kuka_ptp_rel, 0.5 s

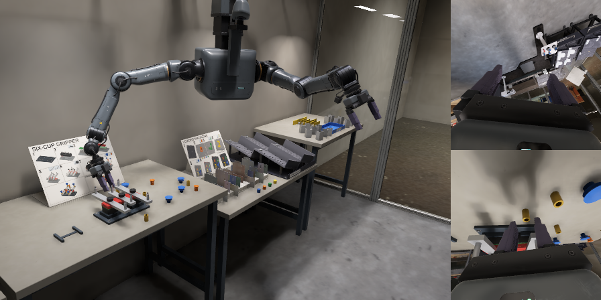R joints 3 85 -81 64 10 41 51, 201 -669 917, 34 34 -88, -71 71 0, 36. L joints 78 8 -22 37 -18 -87 21, 807 308 1357, 43 37 -83, -9 93 36, 94. Torso joints 632. Base. Camera 1877 -743 1658, -88 36 -31, 36 93 5

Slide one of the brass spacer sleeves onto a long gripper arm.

R: PTP_REL {A1 0.34, A2 -1.31, A3 0.21, A4 -0.99, A5 -0.90, A6 -0.21, A7 -0.94}
L: PTP_REL {A1 -0.09, A2 0.04, A3 0.04, A4 0.17, A5 -0.05, A6 -0.10, A7 0.02}
